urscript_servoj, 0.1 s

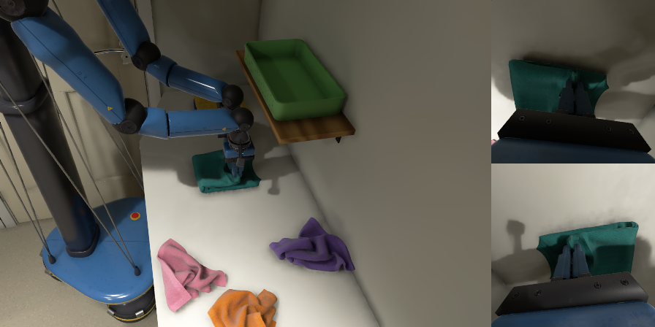R joints -13 21 66 0 -88 -90, 549 -109 862, 0 0 -100, -98 -22 0, 8. L joints -25 22 65 0 -88 -52, 521 12 863, 0 1 -100, 97 22 0, 7. Torso joints 796. Base. Camera 493 -983 1759, 7 71 -70, 100 -3 7
servoj([-0.2234, 0.3712, 1.1589, 0.0021, -1.5335, -1.5698]) # right
rq_move(234) # right
servoj([-0.4345, 0.3903, 1.1310, -0.0048, -1.5283, -0.9098]) # left
rq_move(235) # left
set_torso([0.796])
set_base([0.000, 0.000, 0.0000])

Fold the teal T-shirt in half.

servoj([-0.2236, 0.4286, 1.0149, 0.0018, -1.4410, -1.5698]) # right
rq_move(243) # right
servoj([-0.4180, 0.4393, 0.9991, -0.0070, -1.4403, -0.9253]) # left
rq_move(243) # left
